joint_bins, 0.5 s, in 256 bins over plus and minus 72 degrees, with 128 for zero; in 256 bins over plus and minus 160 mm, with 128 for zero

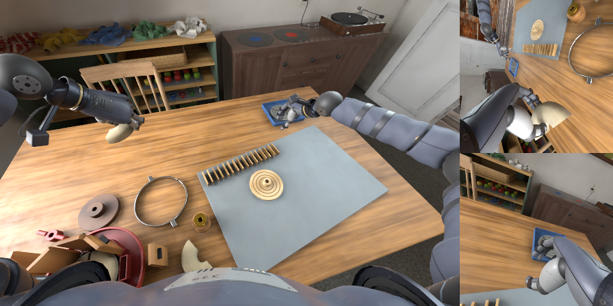R joints 74 50 -85 89 62 -42 52, 650 -210 86, 4 30 -95, 100 4 5, 43, tips 15 18 124, 23 75 125, 7 76 126, -10 40 66, -22 39 59. L joints 65 78 -53 119 92 -68 -57, 487 319 220, 48 26 -84, -11 96 24, 35, tips 14 -18 125, 24 -69 125, 6 -68 125, -10 -43 56, -22 -41 51. Torso joints 617. Base. Camera 124 1 569, 60 1 -80, 2 -100 0

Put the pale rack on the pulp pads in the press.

126 142 127 150 155 134 88 113 128 128 128 128 128 128 128 128 128 128 128 128 128 128 128 128 128 128 128 128 128 128 55 128 128 128 128 128 128 128 128 128 128 128 128 128 128 128 128 128 128 128
